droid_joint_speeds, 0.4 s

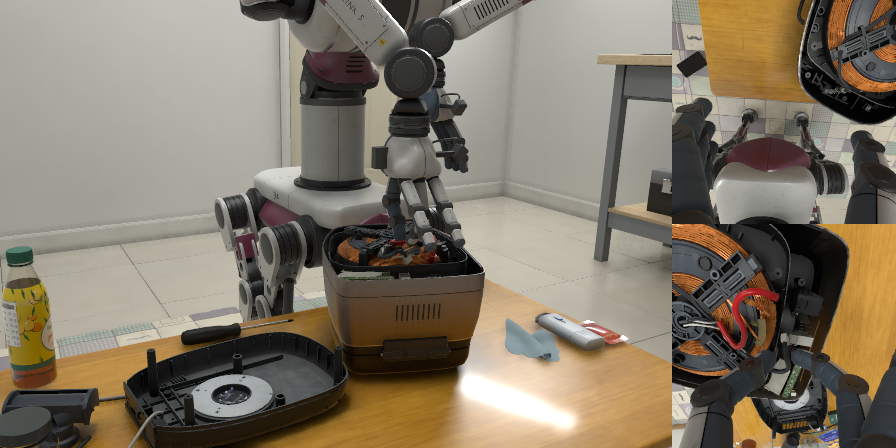R joints 143 24 33 92 -69 -43 54, 676 -214 219, 1 0 -100, 100 -6 1, 14, tips 0 -17 145, 23 103 129, 0 15 146, -23 103 129. L joints 138 4 62 119 88 61 22, 460 -26 273, 0 0 -100, 0 -100 0, 126, tips 0 76 145, 23 -74 147, 0 -74 147, -23 -74 147. Torso joints 28. Camera 1438 -738 477, -85 45 -26, 47 88 1

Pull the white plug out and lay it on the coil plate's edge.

[-0.12, -0.03, 0.01, -0.10, 0.00, 0.03, -0.17, 0.88, 0.000, 0.000, 0.000, 0.000, 0.000, 0.000, 0.000, 0.000, 0.000, 0.000, 0.000, 0.000, 0.00, 0.00, 0.00, 0.00, 0.00, 0.00, 0.00, 0.00, 0.000, 0.000, 0.000, 0.000, 0.000, 0.000, 0.000, 0.000, 0.000, 0.000, 0.000, 0.000, 0.000]
